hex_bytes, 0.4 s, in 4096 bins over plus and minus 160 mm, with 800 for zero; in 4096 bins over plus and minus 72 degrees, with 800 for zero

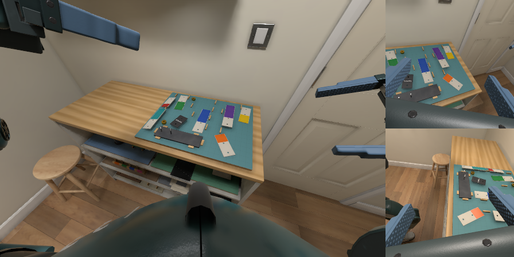R 250 149 174, -86 40 30, 18 -31 93, 110. L -121 38 239, 69 41 60, 67 -3 -75, 110. Base. Head 2 45. Camera 460, 0 71 70, 100 0 0

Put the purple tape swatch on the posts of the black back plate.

8008008008008008000008008008008008008000009459CA849800800
